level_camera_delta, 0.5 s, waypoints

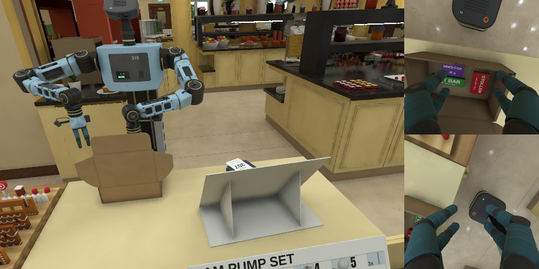R -576 515 1016, 0 100 0, -53 0 85, 47, tips 18 -32 131, 19 32 131, -19 31 131, -19 -31 131. L -303 572 942, 0 100 0, 96 0 29, 83, tips 18 50 131, 19 -50 131, -19 -49 131, -19 50 131. Base. Camera 1491, -1 44 90, 100 3 0

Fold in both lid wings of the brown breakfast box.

R500500499500500500499t500500500i500500500m500500500r500500500 L500501499500500500501t500500500i500499500m500499500r500500500 B491491542
